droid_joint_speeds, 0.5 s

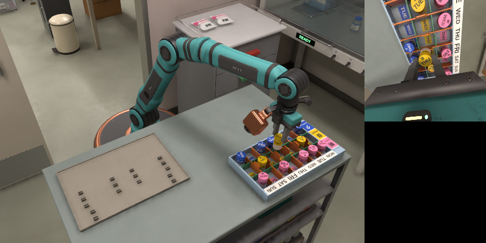R joints -7 23 63 0 93 103, 882 92 1017, 0 -1 -100, 99 -11 0, 33. Base. Camera 1380 -733 1869, -60 46 -65, 62 79 -2

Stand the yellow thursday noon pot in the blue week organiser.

[-0.02, 0.03, -0.03, 0.00, 0.00, 0.02, 0.75, 0.000, 0.000, 0.000]
